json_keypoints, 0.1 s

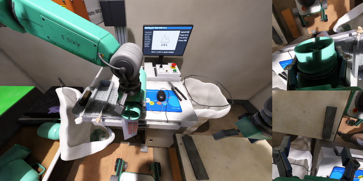R 280 -386 230, 0 0 -100, 0 100 0, 116. L 339 32 312, 0 0 -100, 0 100 0, 84. Base. Head 5 45. Camera 126 -10 641, 70 7 -71, 9 -100 -1
{"right": {"points": [280.7, -385.9, 350.3, 280.2, -453.5, 230.1, 280.2, -317.5, 230.5]}, "left": {"points": [338.6, 31.6, 432.2, 338.6, 83.3, 312.1, 338.4, -20.2, 312.2]}, "base": [0.0, 0.0, 0.000], "head": [0.089, 0.785]}

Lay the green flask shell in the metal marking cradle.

{"right": {"points": [280.3, -382.5, 352.0, 280.2, -450.3, 231.8, 280.2, -314.3, 232.1]}, "left": {"points": [337.3, 34.2, 432.3, 338.5, 81.6, 312.3, 338.3, -12.9, 312.2]}, "base": [7.0, 3.2, 0.017]}
